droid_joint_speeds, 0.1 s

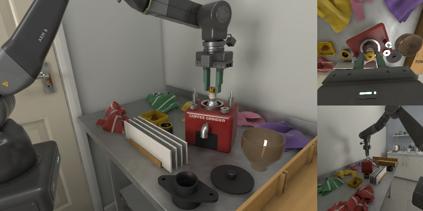R joints -4 50 55 0 75 -16, 695 -23 206, -1 0 -100, 34 -94 0, 33. Torso joints 460. Base. Camera 306 -564 396, 31 88 -35, 93 -36 -7

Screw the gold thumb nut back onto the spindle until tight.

[0.00, 0.00, 0.00, -0.01, -0.01, -2.22, 0.70, 0.000, 0.000, 0.000, 0.00]
